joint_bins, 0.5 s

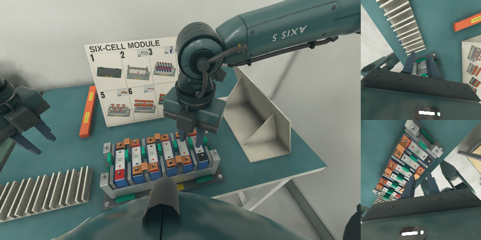R joints 117 25 -106 120 -71 74 -61, 331 -50 182, -1 0 -100, -50 -87 0, 29. L joints 121 73 -114 126 -80 89 -64, 350 299 180, 0 -1 -100, 90 -43 0, 29. Torso joints 404. Base. Head -5 47. Camera 108 -7 491, 68 -6 -73, -8 -100 0

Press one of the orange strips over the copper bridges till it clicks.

128 128 128 128 128 128 128 68 128 128 128 128 128 128 128 68 128 133 177 85 128 128
